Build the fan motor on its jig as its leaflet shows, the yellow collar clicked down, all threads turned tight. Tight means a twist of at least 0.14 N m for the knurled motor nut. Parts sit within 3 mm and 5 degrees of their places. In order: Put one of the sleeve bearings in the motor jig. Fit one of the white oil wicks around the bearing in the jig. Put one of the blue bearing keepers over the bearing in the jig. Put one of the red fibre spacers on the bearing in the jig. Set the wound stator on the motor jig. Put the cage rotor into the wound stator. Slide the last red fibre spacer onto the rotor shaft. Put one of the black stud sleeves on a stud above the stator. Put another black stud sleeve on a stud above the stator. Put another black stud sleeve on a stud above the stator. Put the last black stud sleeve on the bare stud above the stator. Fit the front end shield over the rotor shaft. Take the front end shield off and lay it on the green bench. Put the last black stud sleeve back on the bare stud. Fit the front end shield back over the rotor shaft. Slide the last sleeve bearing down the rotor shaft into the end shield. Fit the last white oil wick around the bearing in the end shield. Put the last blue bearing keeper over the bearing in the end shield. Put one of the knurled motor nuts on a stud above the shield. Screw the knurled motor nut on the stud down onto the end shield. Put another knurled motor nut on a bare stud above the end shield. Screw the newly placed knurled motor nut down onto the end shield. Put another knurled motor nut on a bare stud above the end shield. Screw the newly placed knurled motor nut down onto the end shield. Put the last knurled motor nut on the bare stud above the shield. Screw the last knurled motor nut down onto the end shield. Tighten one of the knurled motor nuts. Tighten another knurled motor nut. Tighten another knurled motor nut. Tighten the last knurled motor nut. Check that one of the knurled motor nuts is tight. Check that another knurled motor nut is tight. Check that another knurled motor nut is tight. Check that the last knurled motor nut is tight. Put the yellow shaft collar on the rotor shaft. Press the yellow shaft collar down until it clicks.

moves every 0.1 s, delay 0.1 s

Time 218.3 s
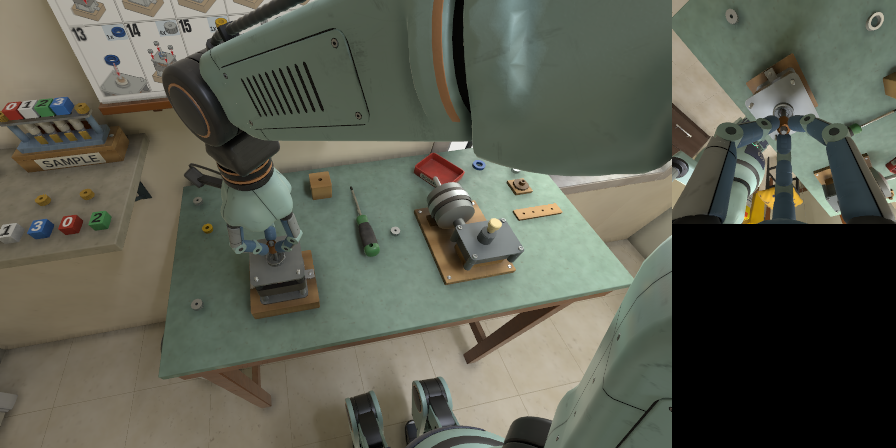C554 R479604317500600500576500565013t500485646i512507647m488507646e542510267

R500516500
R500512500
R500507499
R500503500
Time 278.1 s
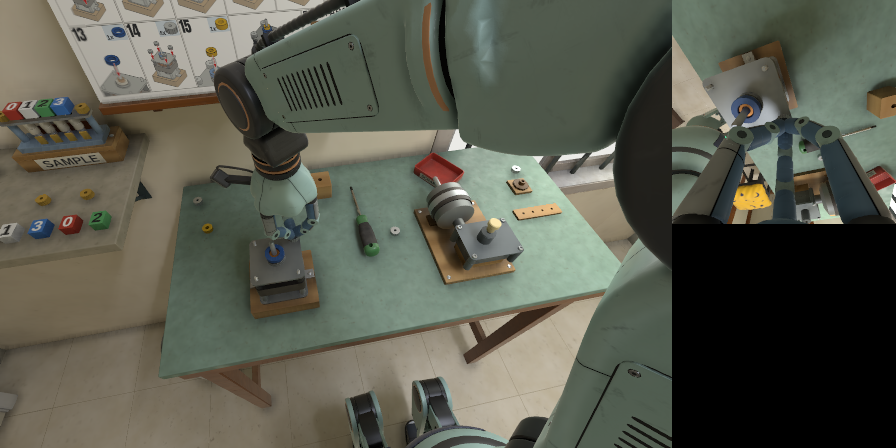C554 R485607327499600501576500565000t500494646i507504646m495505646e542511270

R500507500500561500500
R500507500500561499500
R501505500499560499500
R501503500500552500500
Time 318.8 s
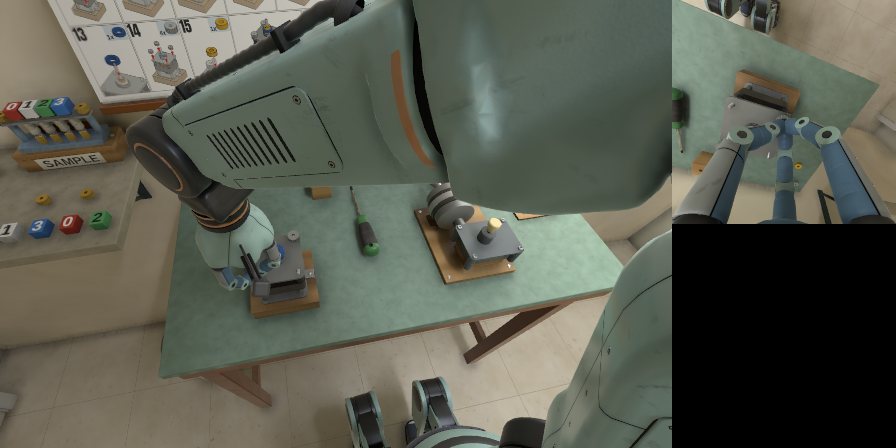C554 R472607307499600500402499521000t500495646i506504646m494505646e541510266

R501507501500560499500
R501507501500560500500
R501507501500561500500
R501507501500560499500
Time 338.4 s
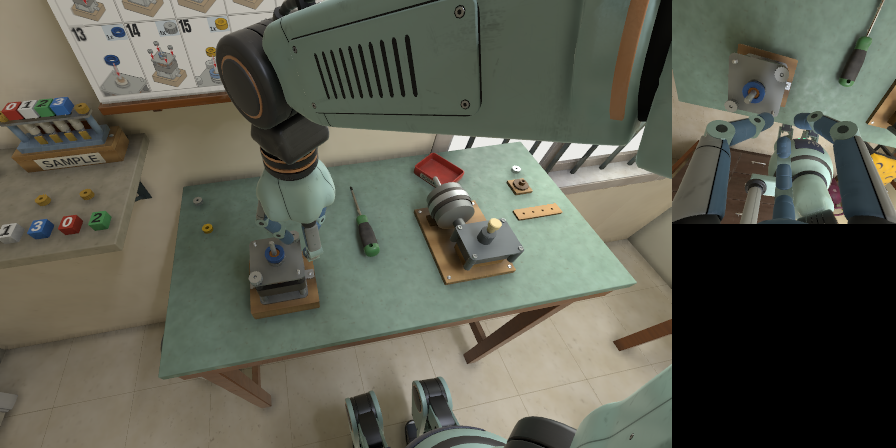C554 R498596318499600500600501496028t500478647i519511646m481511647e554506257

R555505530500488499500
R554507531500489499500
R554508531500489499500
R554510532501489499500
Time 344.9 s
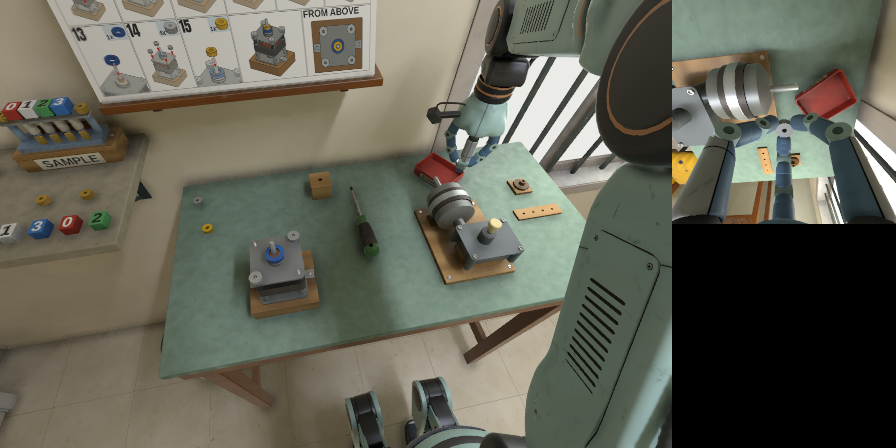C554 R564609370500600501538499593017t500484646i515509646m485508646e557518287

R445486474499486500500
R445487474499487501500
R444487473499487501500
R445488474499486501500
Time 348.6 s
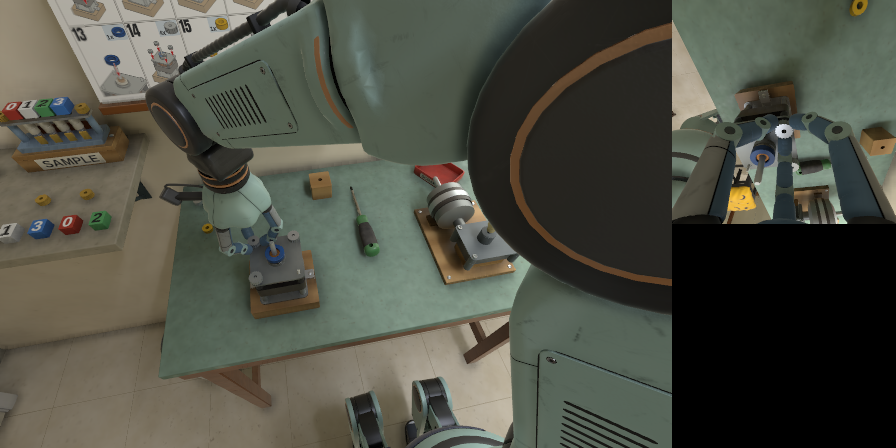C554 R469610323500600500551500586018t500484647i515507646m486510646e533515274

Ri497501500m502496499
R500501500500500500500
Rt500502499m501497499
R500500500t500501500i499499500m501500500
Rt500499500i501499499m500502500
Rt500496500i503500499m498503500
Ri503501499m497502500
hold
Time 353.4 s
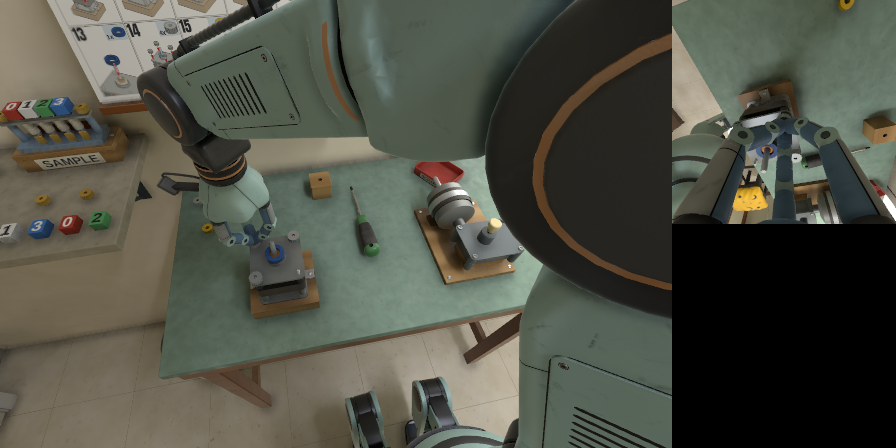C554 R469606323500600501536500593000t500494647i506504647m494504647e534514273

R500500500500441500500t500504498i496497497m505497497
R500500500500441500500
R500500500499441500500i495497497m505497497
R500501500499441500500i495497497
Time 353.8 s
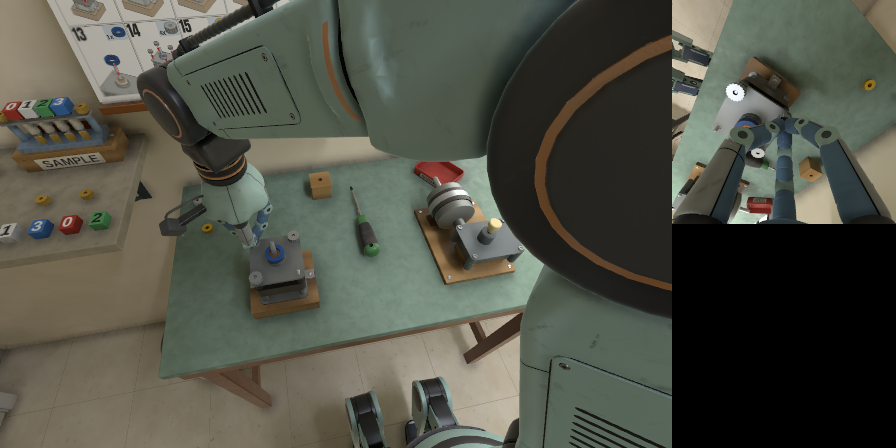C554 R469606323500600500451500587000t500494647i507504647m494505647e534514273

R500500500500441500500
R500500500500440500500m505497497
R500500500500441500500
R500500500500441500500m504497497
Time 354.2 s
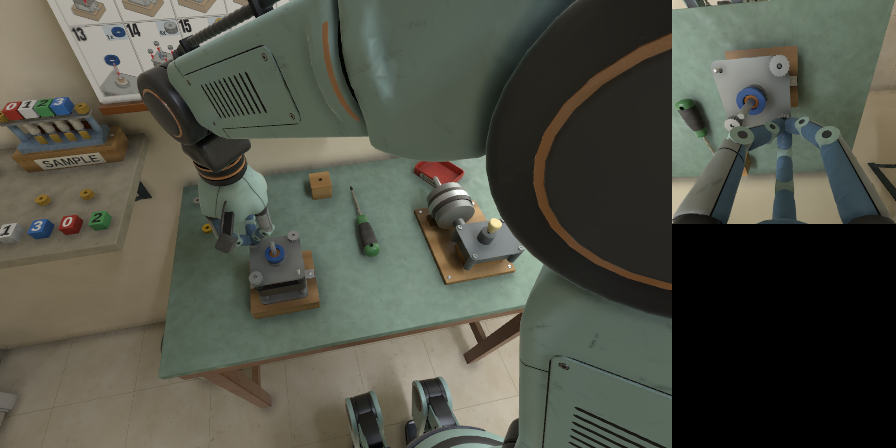C554 R469606323500600500402500518000t500494647i507505647m494505647e534514273

R500500500500441500500
R500500500499441500500t500504497
R500500500499440500500i495497497
R500500500500441500500
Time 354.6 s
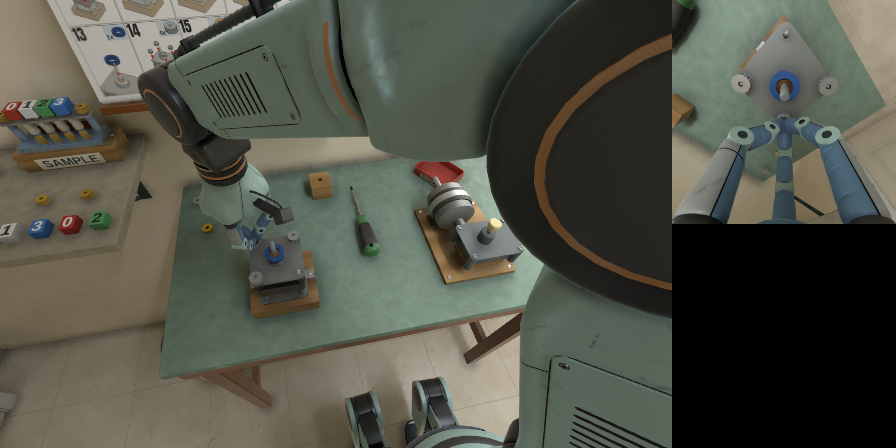C554 R469606323500600500424500436000t500494647i507505647m493505647e534514273

R500500500500441500500t500504498
R500500500500442500500i496498498
R500500500500446500500
R500500500500465500500t500504498
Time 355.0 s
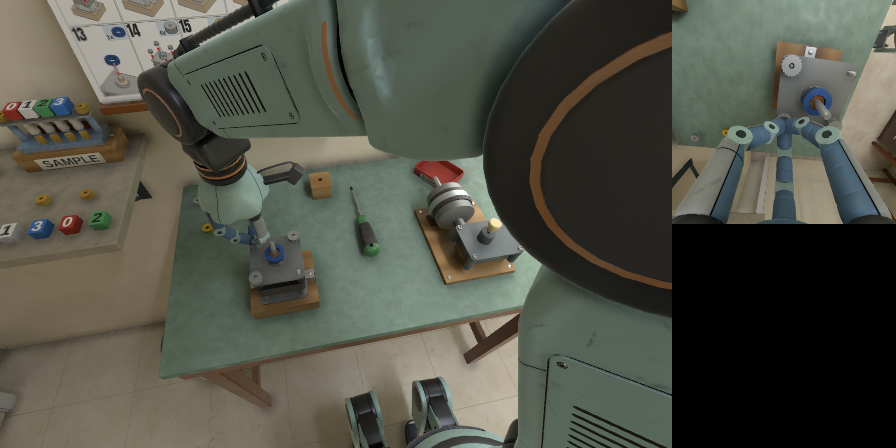C554 R469606323500600500500500400000t500493647i507505647m493505647e534514273

R500500500500487500500
hold
hold
R500502500500476500500
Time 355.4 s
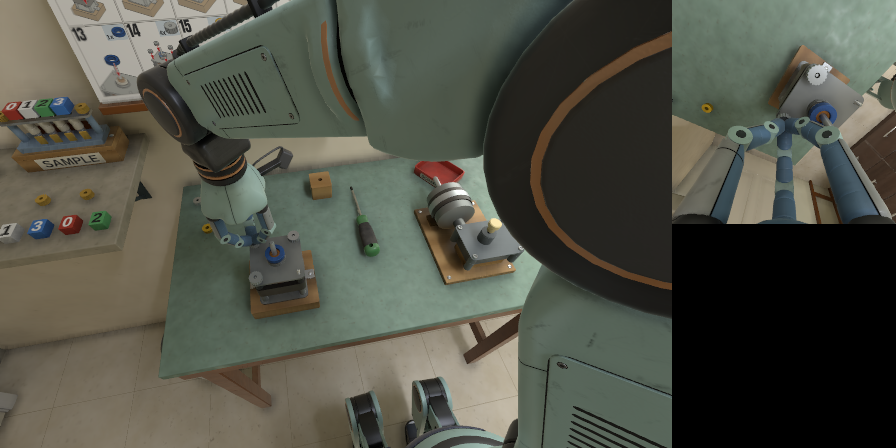C554 R469606323500600500521500402000t500493647i507505647m493505647e534514273

R500504500500459500500
R500506500500491500500
R500507500500534500500t500505498i494496497m506497497
R500508500500555500500t500509496i490494494m510494494
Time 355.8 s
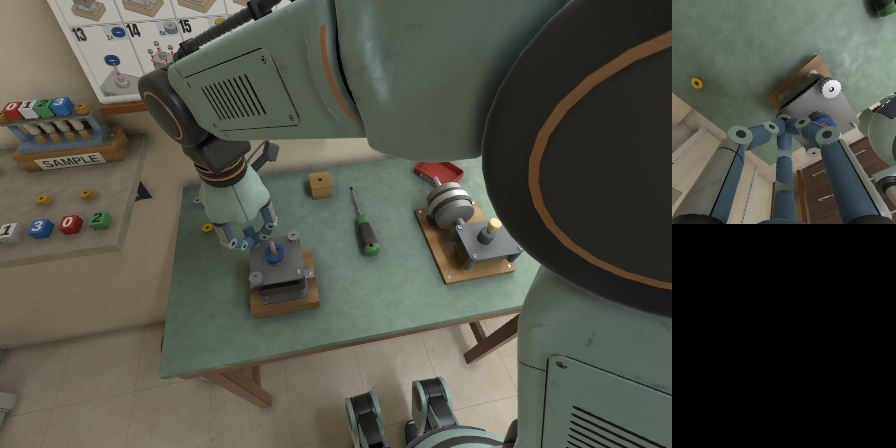C554 R469607323500600501539501408000t500494646i507505646m494505646e533514273

R500508500500560500500t500510495i488493493m512493493
R500508500500561500500
R500508500499560500500
R500508500499560499500t500510495i488492493m512492493
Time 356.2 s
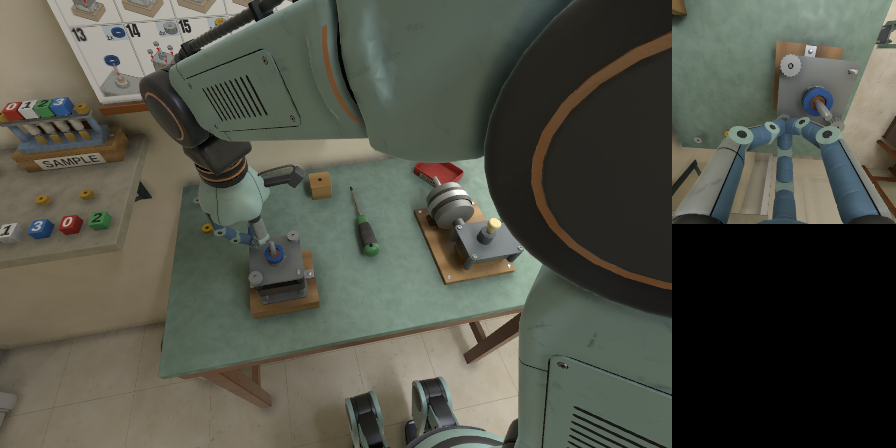C554 R469607324499600501455501410000t500494646i506505646m494505646e533514273

R500508500499560499500
R500508500500560500500
R500508500500561500500
R500508500500560500500
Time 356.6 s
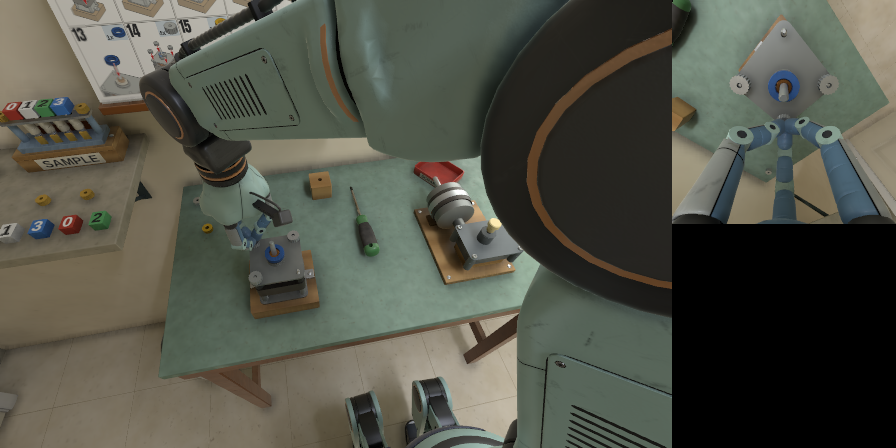C554 R469607324499600501403499477000t500495646i506504646m494505646e533514274

R500508500499560499500
R500508500499560500500
R500508500500561500500
R500508499500561500500
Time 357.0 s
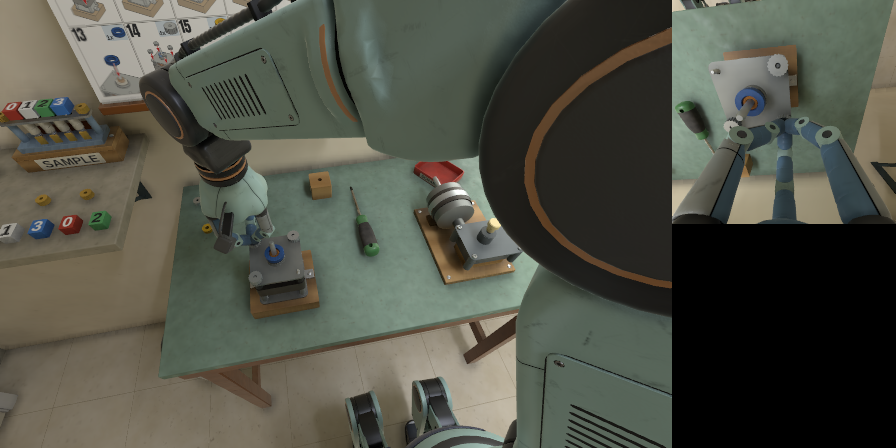C554 R469607324499600500420499560000t500495646i506504646m494505646e533514273

R500508500500561499500
R500508500499560499500
R500508500500560500500
R500508500500561500500
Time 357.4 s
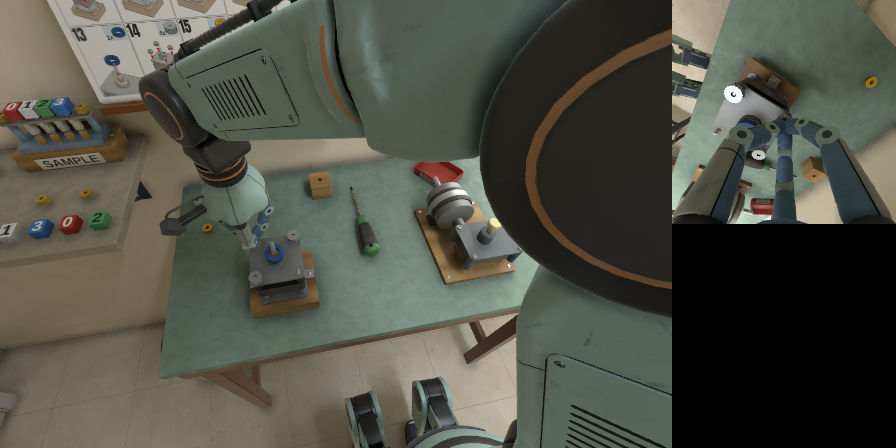C554 R469607324500600500496500600000t500495646i506504646m494505646e533514274

R500508500500561500500
R500508500500560499500
R500508500500560499500
R500508500500560500500
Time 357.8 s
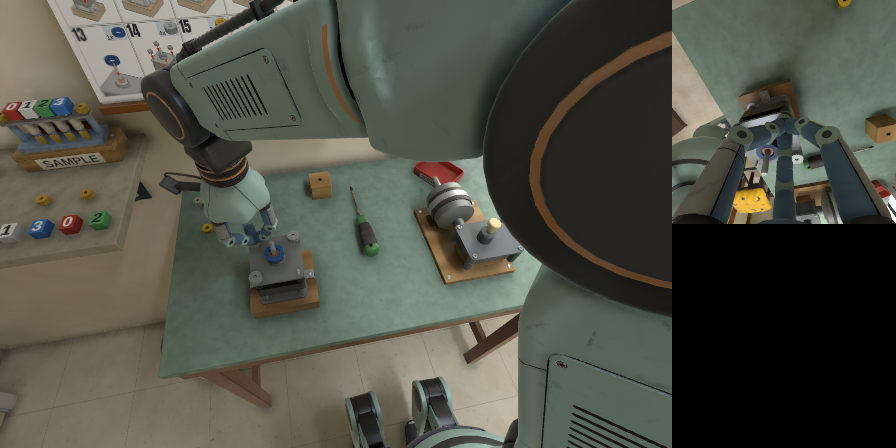C554 R469607324500600500575500566000t500495646i506504646m494505646e533514274

R500507500500560500500
R500505500500561499500
R500503500500552499500
R500501500500512500500
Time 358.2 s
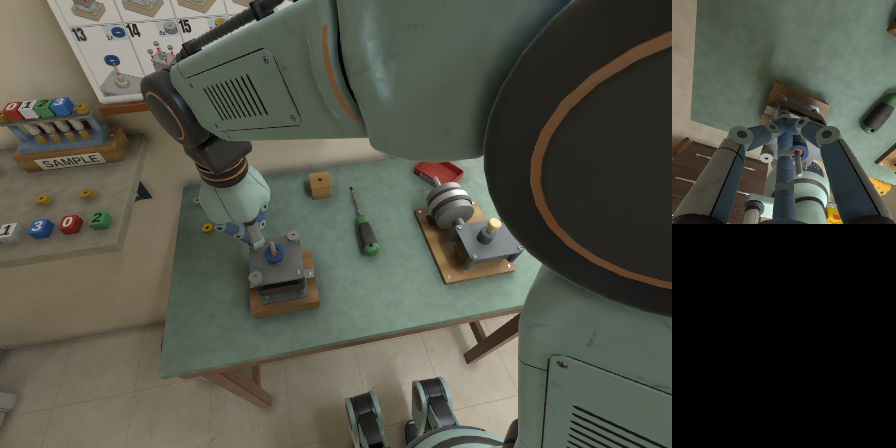C554 R469607323500600500599500487000t500495646i506504646m494505646e533514273

R500499500500468500500
R500498500500446500500t500510495
R500499500499442500500
R500500500499441500500
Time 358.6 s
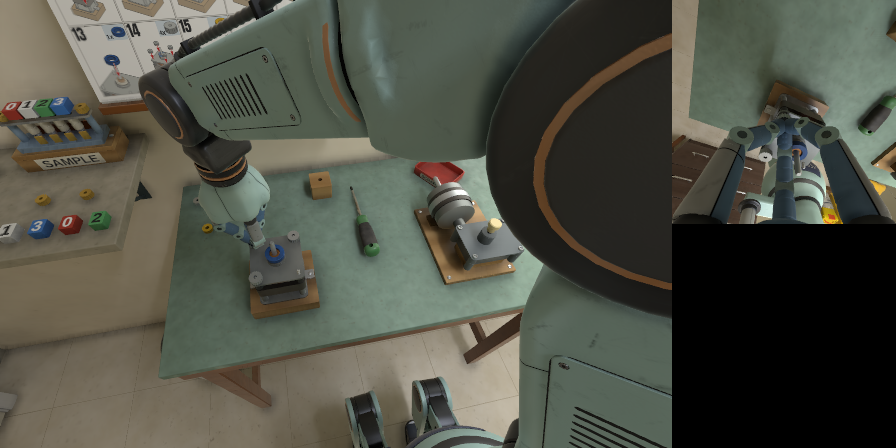C554 R469606323500600500595500532000t500494647i506504647m494504647e534514273

R500500500500441500500
R500500500500441500500
R500500500500441500500
R500500501500441500500
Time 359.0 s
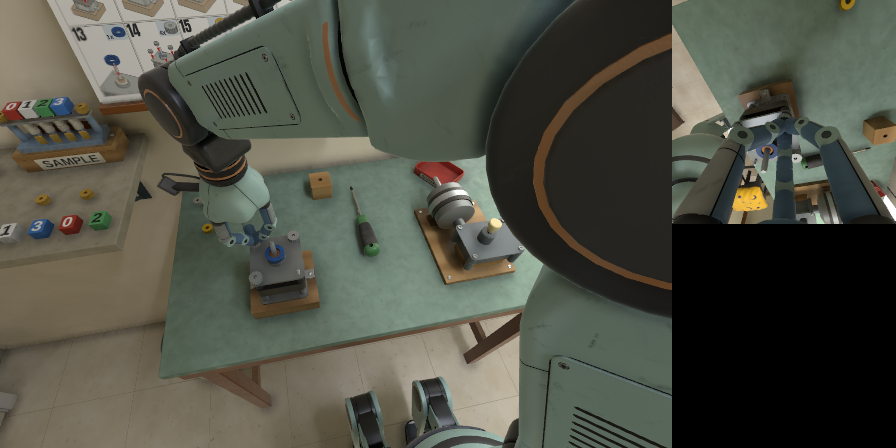C554 R469607323500600500536500593000t500494647i506504647m494504647e534514273

R500500500500441500500t500507496i492494495m508494495
R500500500499441500500t500505498i495497497m505496497
R500500500499441500500t500504498i496497498m504497498
R500500500500441500500
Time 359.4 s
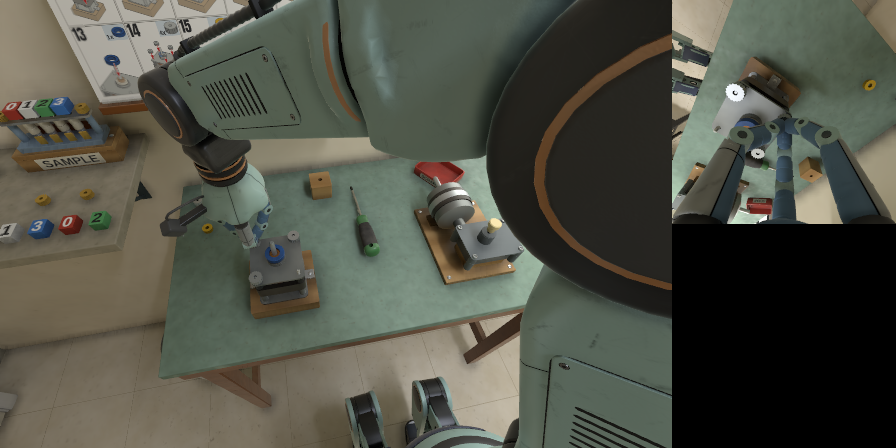C554 R469606323500600500451500587000t500494647i507504647m494504647e534514273

R500500500500441500500
R500500500500441500500i495497497
R500500500500441500500
R500500500500440500500t500504498
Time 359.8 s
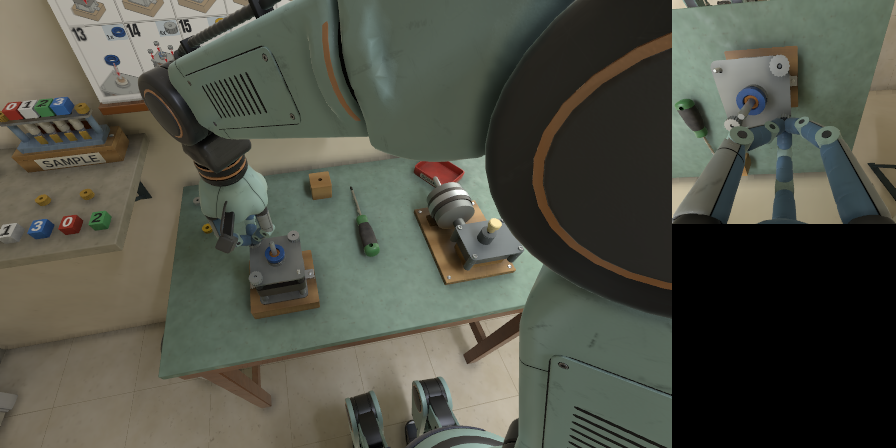C554 R469606323500600500402500518000t500494647i507505647m494505647e534514273

R500500500499441500500
R500501500499441500500
R500501500500441500500
R500500500500441500500
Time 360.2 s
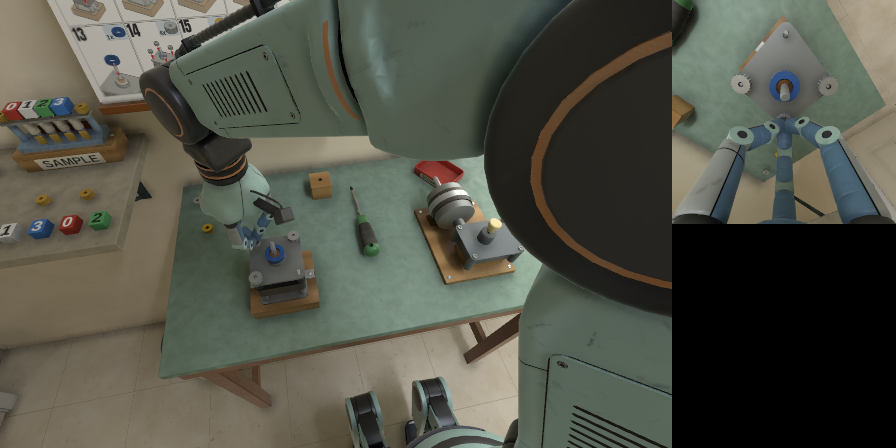C554 R469607323500600500423499436000t500494647i507505647m494505647e534514273

R500499500500441500500m504497497
R500500500500440500500
R500500500500445500500
R500500500500466500500
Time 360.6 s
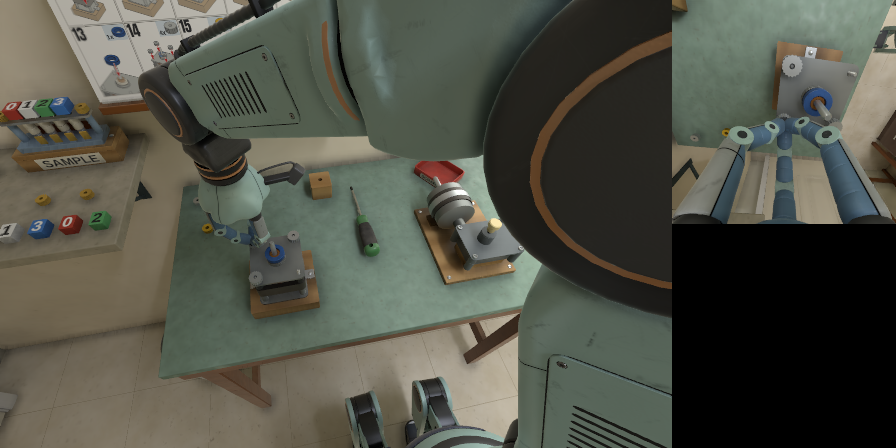C554 R469607323500600500500500400000t500494647i507505647m493505647e533514273

R500500500500487500500
hold
hold
R500502500500476500500i496498498
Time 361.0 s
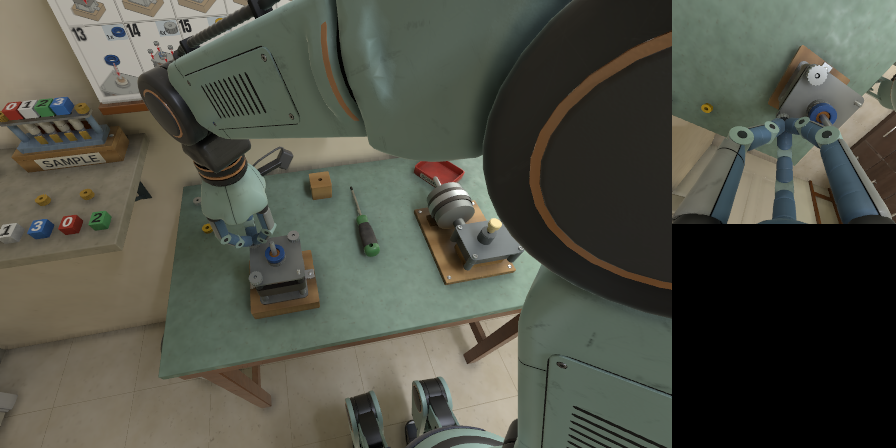C554 R469607323500600500521500402000t500494647i507505647m493505647e533514273

R500504500500460500500
R500506500500491500500
R500508500500534500500t500506496i492495495m508495495
R500508500500555500500t500509495i488493493m512493493
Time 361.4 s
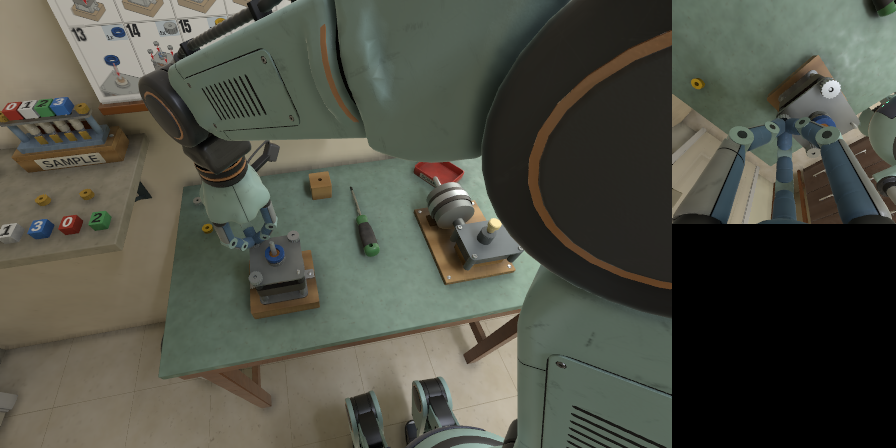C554 R469607324500600501539501408000t500494647i507505647m493505647e533514273

R500508500500559500500
R500508500500561500500m511492493
R500507500499561500500i488493493
R500507500499560500500t500510495i488492493m512492493
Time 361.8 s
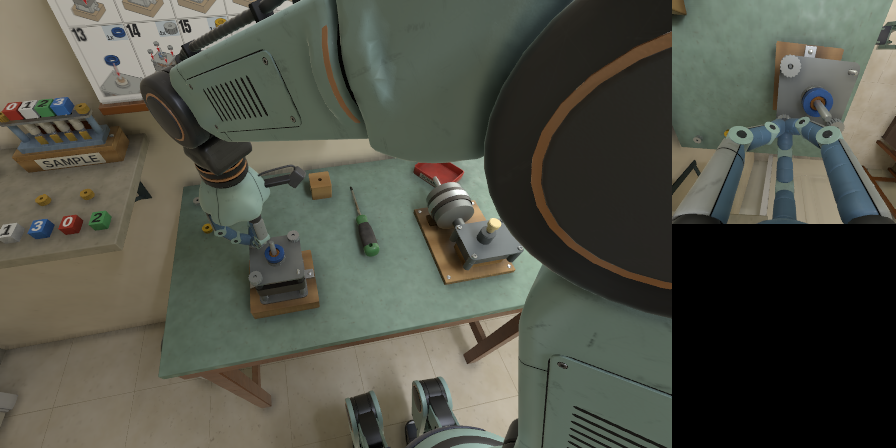C554 R469607324499600501456500410000t500495646i506505646m494505646e533514273

R500508500500561499500
R500507500500561499500
R500507500499561500500
R500508500499560500500
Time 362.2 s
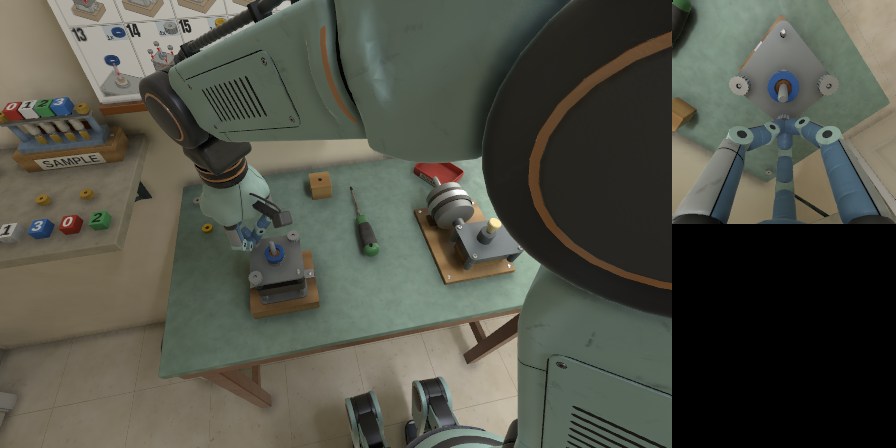C554 R469607324500600501403500477000t500495646i506504646m494505646e533514273

R500508500500561499500
R500508500500560499500
R500508500500561500500
R500508500500560500500
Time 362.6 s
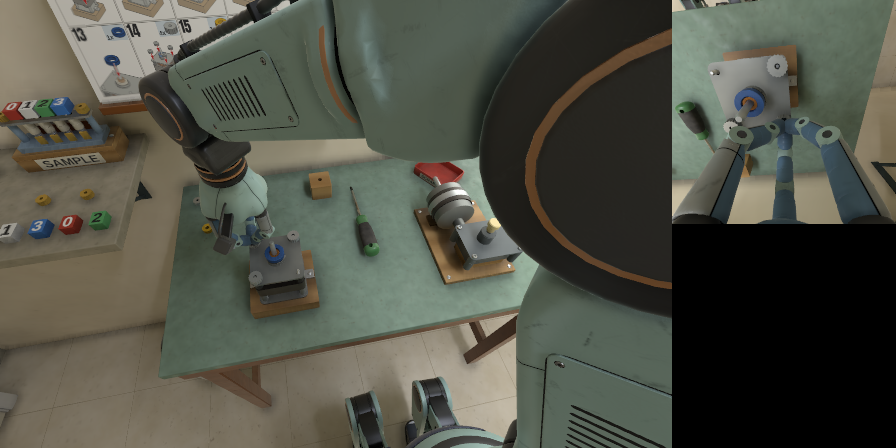C554 R469607324500600501420499560000t500495646i506504646m494505646e533514274

R500508500500561500500
R500508500500561500500
R500508500499560500500
R500508500499560499500
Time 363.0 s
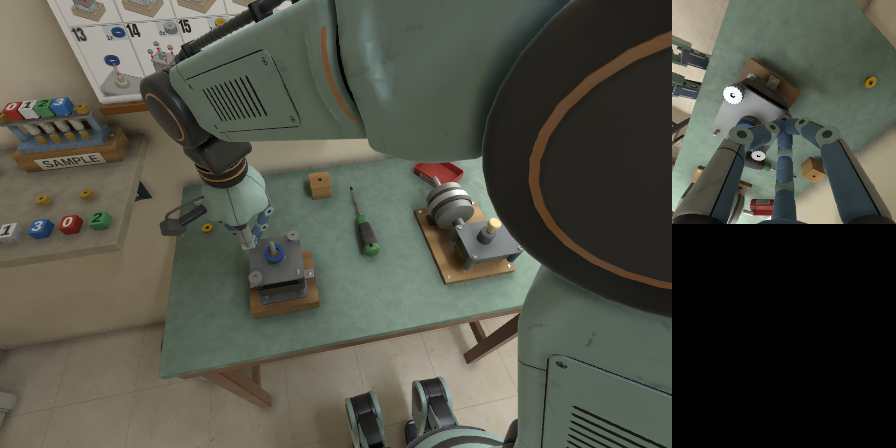C554 R469607324499600501496499600000t500495646i506504646m494505646e533514274

R500508500500561499500
R500508500500561499500
R500507500500561500500
R500508500500561500500
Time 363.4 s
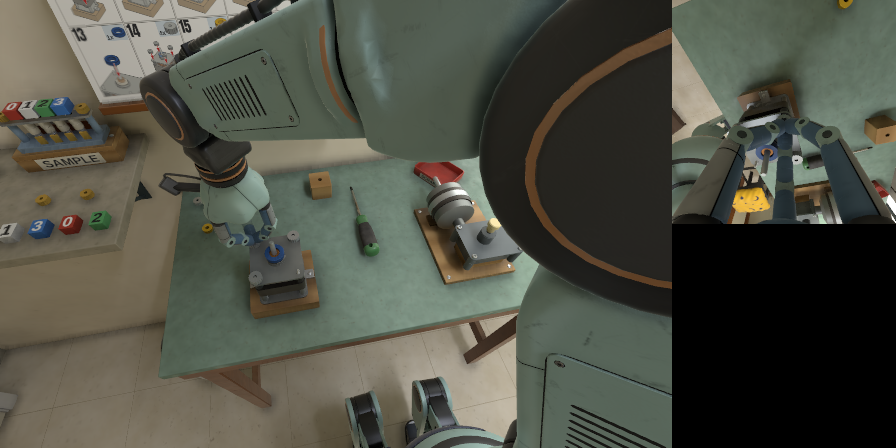C554 R469607324500600500574500567000t500495646i506504646m494505646e533514274

R500507500500561499500
R500505500500561499500
R500503500500552500500
R500500500500512500500
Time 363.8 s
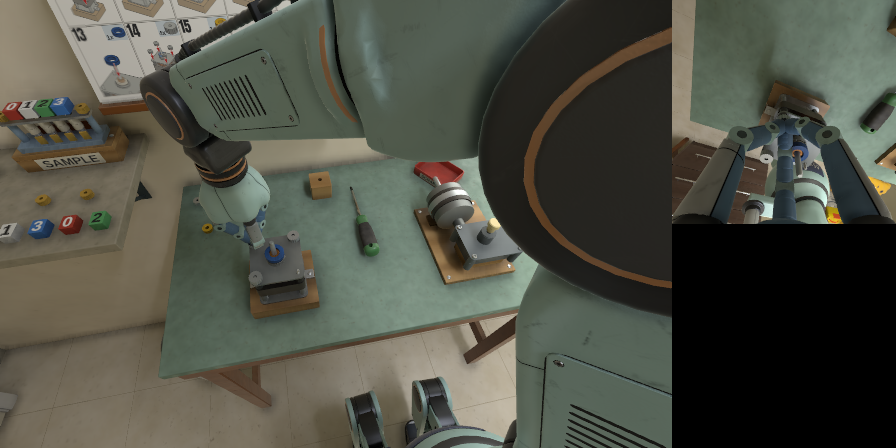C554 R469607324500600500599500486000t500495646i506504646m494505646e533514273

R500498500500468500500
R500498500500446500500t500510495
R500499500500442500500
R500500500500442500500
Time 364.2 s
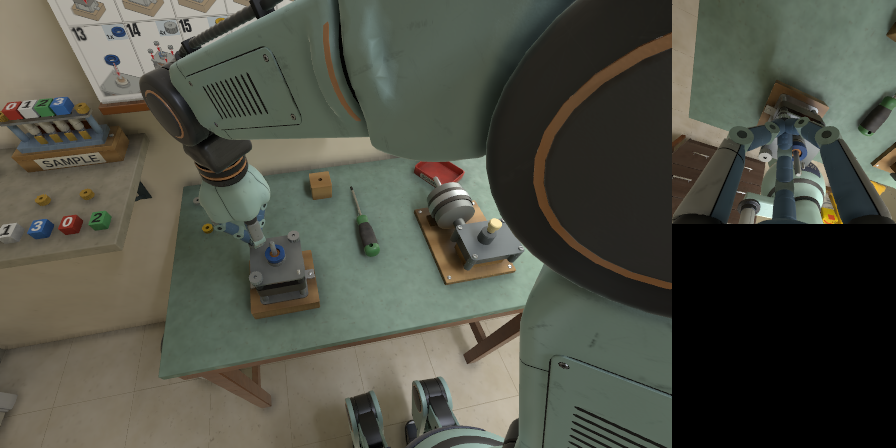C554 R469607323500600500595500531000t500494647i506504646m494504646e534514273

R500500500499441500500
R500500500499440500500
R500500500500440500500
R500500500500441500500
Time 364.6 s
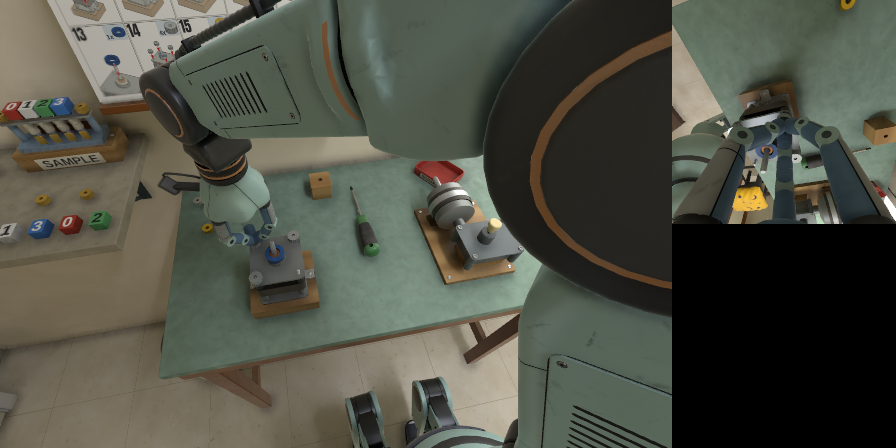C554 R469607323500600500537500593000t500494647i506504646m494504646e534514273

R500500500500441500500t500505499i495497498m505496498
R500501500500441500500t500504498i496497498m504497498
R500500500500440500500t500504498
R500500500499441500500i495497497
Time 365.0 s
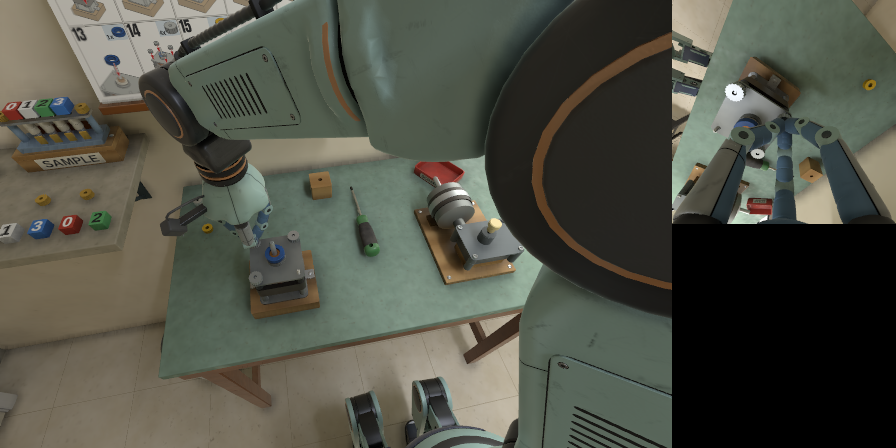C554 R469607323500600500451499587000t500494647i507505647m494505647e534514273

R500500500499441500500
R500500500500441500500
R500500500500442500500
R500500500500441500500
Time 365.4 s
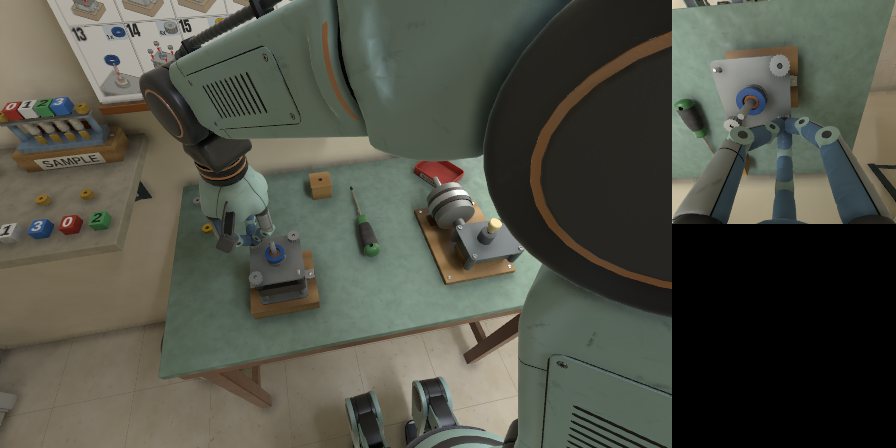C554 R469607323500600500402500519000t500494647i507505647m494505647e534514273

R500500500500440500500
R500500500500440500500
R500500500500441500500
R500500500500442500500t500504497m504497497
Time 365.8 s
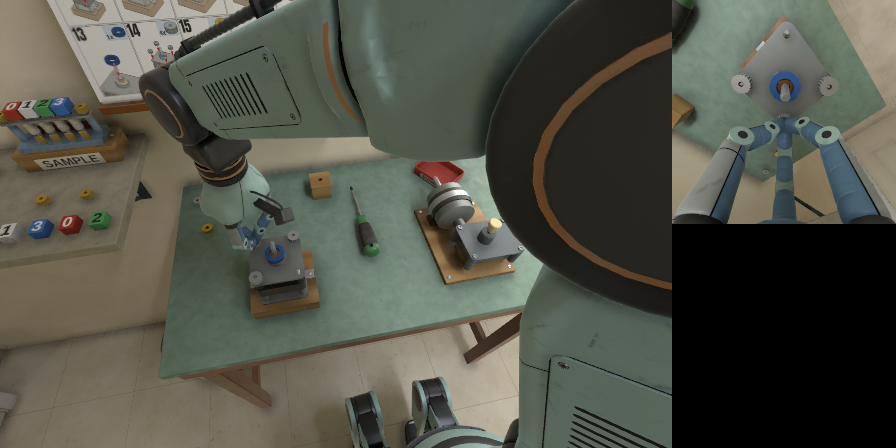C554 R469607323500600500424500436000t500494647i507505647m494505647e534514273

R500500500500441500500
R500500500500441500500
R500500500500445500500t500504498
R500500500500465500500
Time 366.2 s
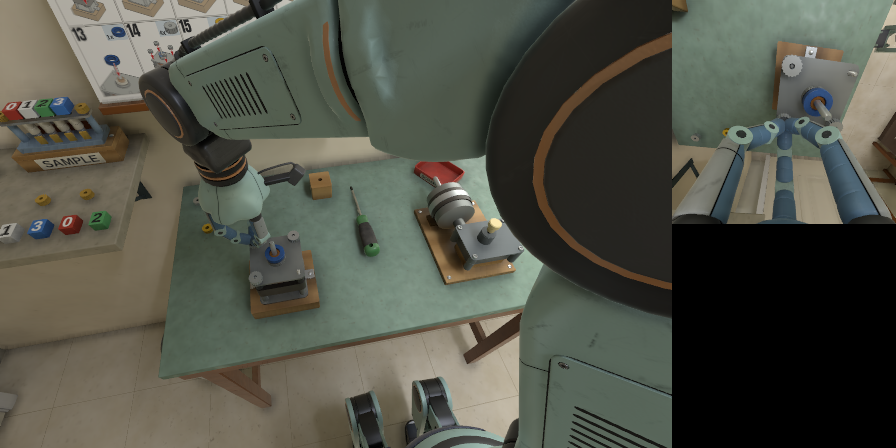C554 R469607323500600500500500400000t500494647i507505647m493505647e534514273

hold
hold
hold
R500502500500476500500
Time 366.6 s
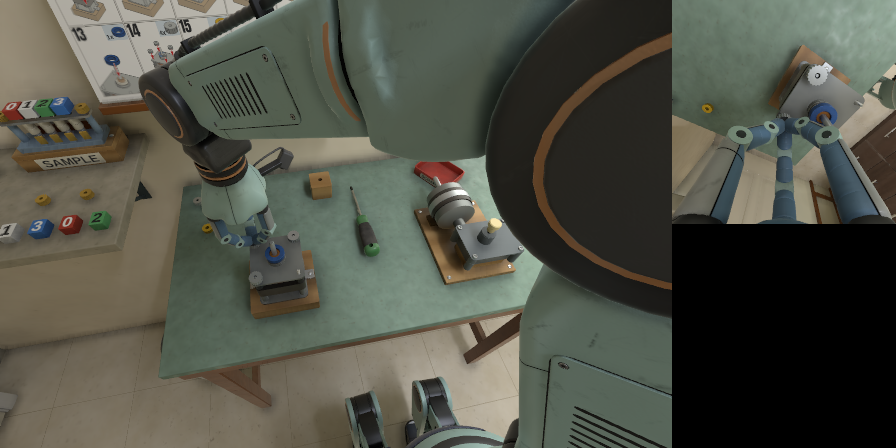C554 R469607323500600500521500402000t500493647i507504647m493505647e534514273

R500504500500459500500
R500506500500491500500
R500507500500534500500t500506498i494496497m506497497
R500508500500555499500t500509496i490494494m510494494
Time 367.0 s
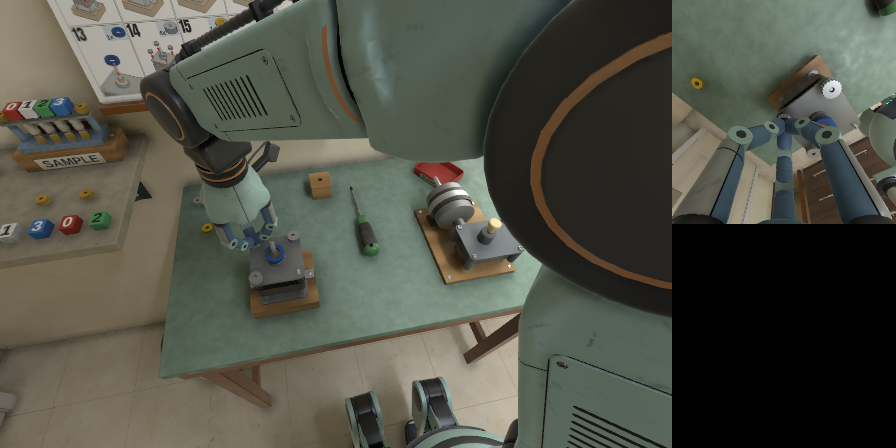C554 R469607324499600501540501408000t500494647i506505646m494505646e533514273

R500508500499560499500t500510495i488493493m512493493
R500508500499560500500
R501508499500560500500
R500508499500561499500t500510495i488492493m512492493
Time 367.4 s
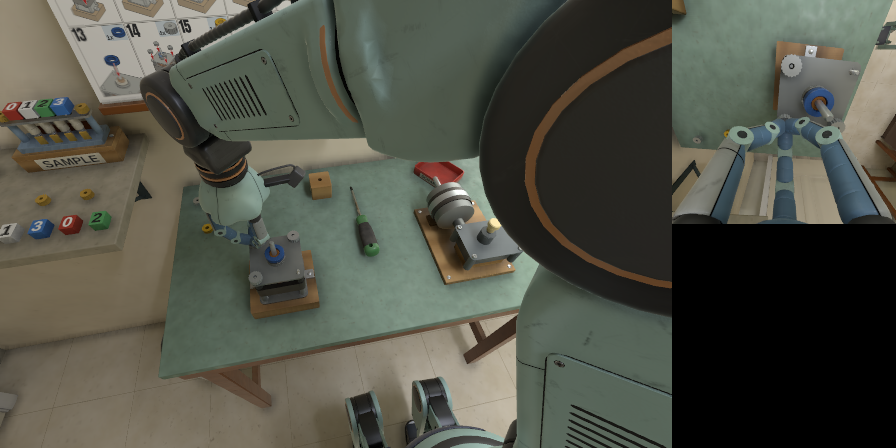C554 R469607324499600501456500410000t500495646i506505646m494505646e533514273

R500508499499561499500
R500508499499561500500
R500508499500560500500
R500508499500560500500
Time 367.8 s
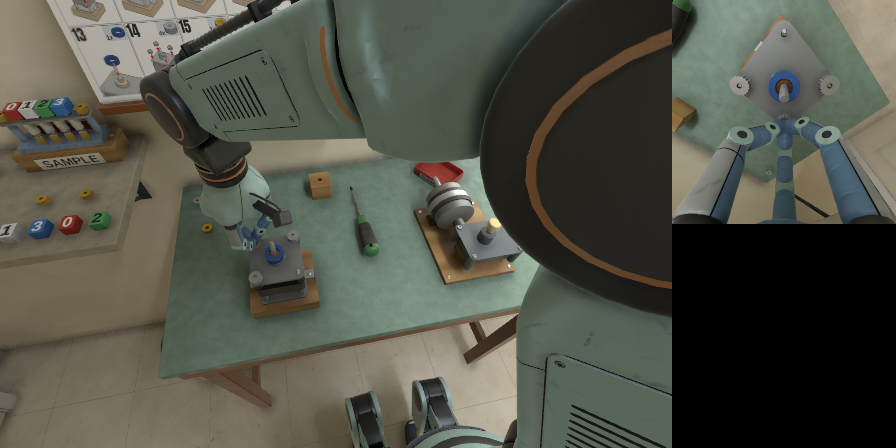C554 R469607324499600501403500478000t500495646i506504646m494505646e533514273

R500508500499560500500
R500508500499560500500
R499508500499561499500
R499508500500561499500
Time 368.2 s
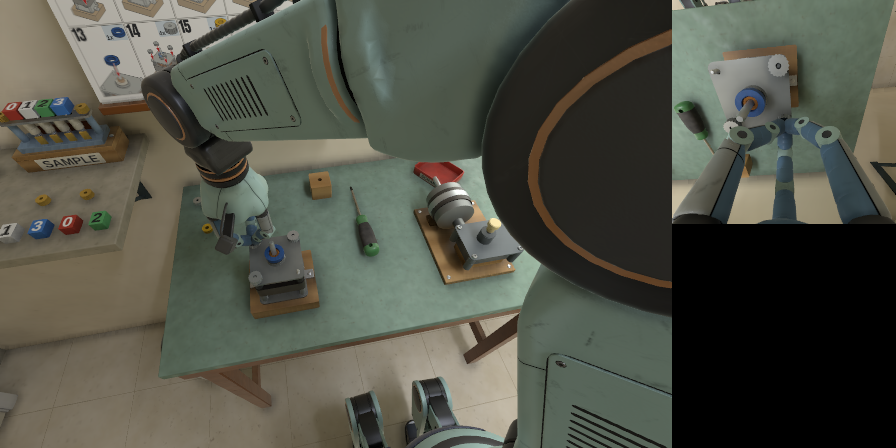C554 R469607324499600500420499560000t500495646i506504646m494505646e533514274

R500508500500561500500
R500508500500561500500
R500508500500561500500
R499508500500560500500
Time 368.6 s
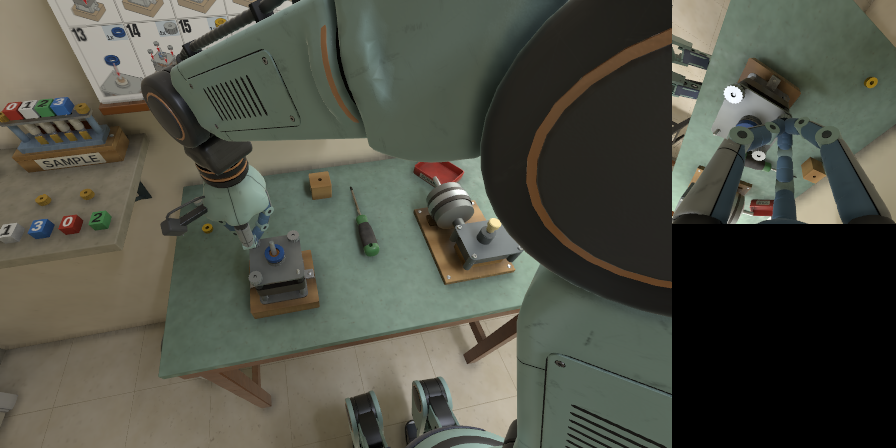C554 R469607324500600500496500600000t500495646i506504646m494505646e533514274

R500508500500560500500
R500508500500560499500
R500508500500560499500
R500508500500561499500
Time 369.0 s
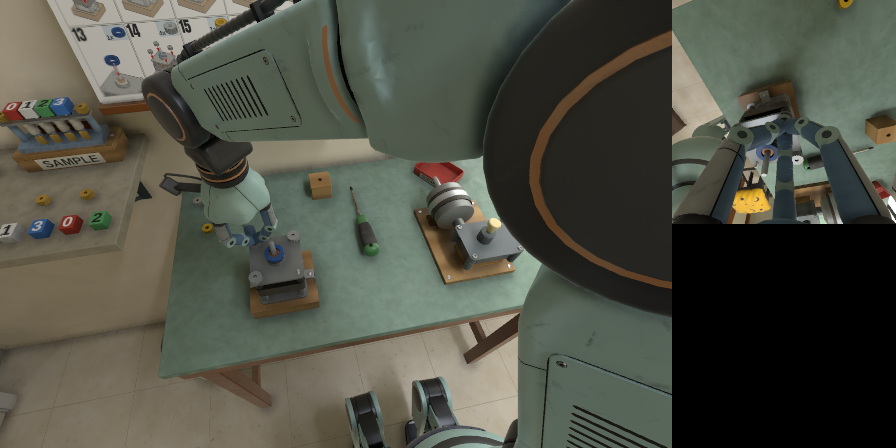C554 R469607323500600500574500567000t500495646i506504646m494505646e533514274

R500507501500561500500
R500505501500560500500
R500503500500552499500
R500501500500513499500
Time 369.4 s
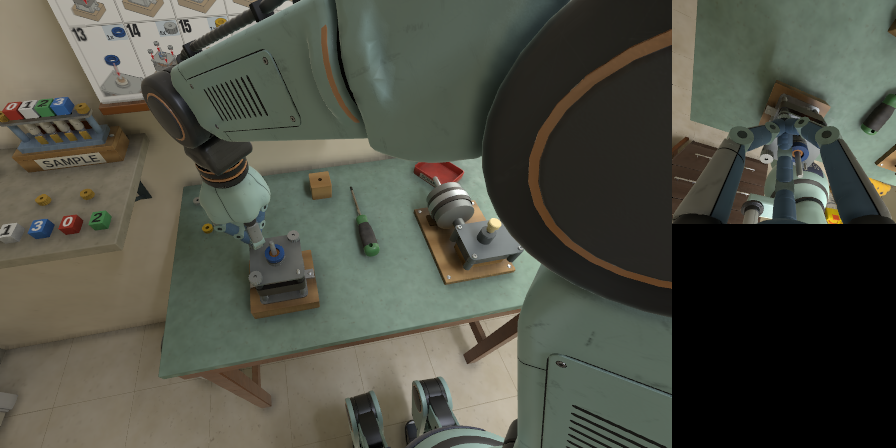C554 R469607323499600500599501487000t500495646i506504646m494505646e533514274

R500499500500468500500
R501498500500446500500
R501499500500442500500
R500500500499441500500
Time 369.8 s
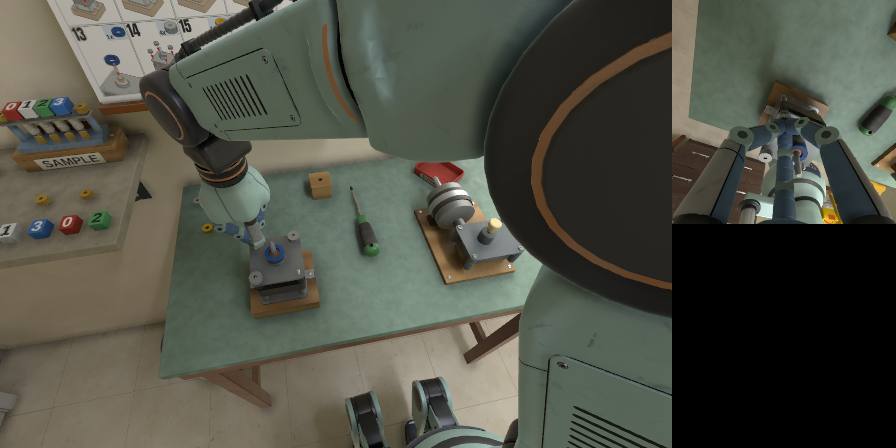C554 R469607323500600500595500531000t500494647i506504647m494505647e534514273

R500500500499441500500
R500500500500441500500
R500500500500441500500
R500500500500441500500
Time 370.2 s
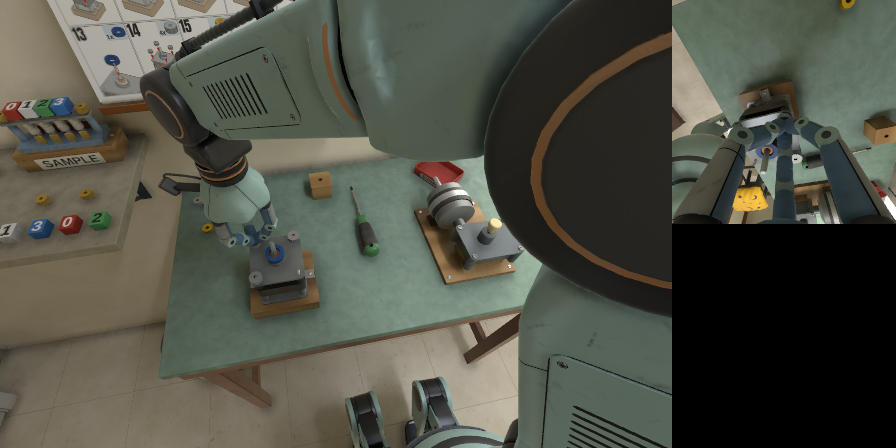C554 R469607323500600500536500593000t500494647i506504647m494505647e534514273

R500500501500441500500t500505498i495497497m505496497
R500500500499441500500
R500500500499441500500t500504498m504497498
R500500500500440500500i495497497m505497497
